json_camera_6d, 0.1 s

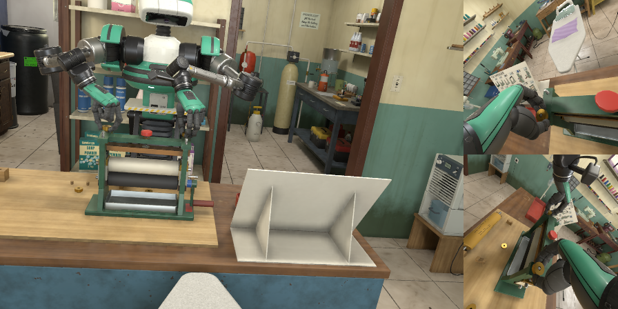R -394 -87 1245, -13 94 30, 99 13 0, 19, tips 15 29 124, 23 64 125, 7 63 124, -10 40 64, -21 39 57. L -149 -70 1281, -12 94 31, -63 -31 71, 19, tips 15 -30 124, 23 -63 124, 6 -64 124, -10 -40 64, -21 -39 57. Base. Camera 630, 12 -94 -31
{"right": {"position": [-0.394, -0.087, 1.245], "rotation": [0.044, -0.299, 0.953, 0.991, 0.134, -0.004], "gripper": 0.019, "thumb": [0.015, 0.029, 0.124], "index": [0.023, 0.064, 0.125], "middle": [0.007, 0.063, 0.124], "ring": [-0.010, 0.040, 0.064], "little": [-0.021, 0.039, 0.057]}, "left": {"position": [-0.149, -0.070, 1.281], "rotation": [-0.770, 0.105, -0.629, -0.626, -0.314, 0.713], "gripper": 0.019, "thumb": [0.015, -0.030, 0.124], "index": [0.023, -0.063, 0.124], "middle": [0.006, -0.064, 0.124], "ring": [-0.010, -0.040, 0.064], "little": [-0.021, -0.039, 0.057]}, "base": [0.000, 0.000, 0.000]}

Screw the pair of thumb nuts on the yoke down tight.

{"right": {"position": [-0.393, -0.088, 1.245], "rotation": [0.479, -0.204, 0.854, 0.868, 0.256, -0.426], "gripper": 0.004, "thumb": [0.016, 0.045, 0.119], "index": [0.022, 0.056, 0.123], "middle": [0.006, 0.055, 0.122], "ring": [-0.010, 0.040, 0.061], "little": [-0.020, 0.040, 0.056]}, "left": {"position": [-0.147, -0.070, 1.282], "rotation": [-0.968, -0.048, -0.245, -0.217, -0.329, 0.919], "gripper": 0.004, "thumb": [0.017, -0.048, 0.118], "index": [0.023, -0.059, 0.123], "middle": [0.006, -0.056, 0.121], "ring": [-0.010, -0.040, 0.061], "little": [-0.020, -0.039, 0.056]}, "base": [0.000, 0.000, 0.000]}
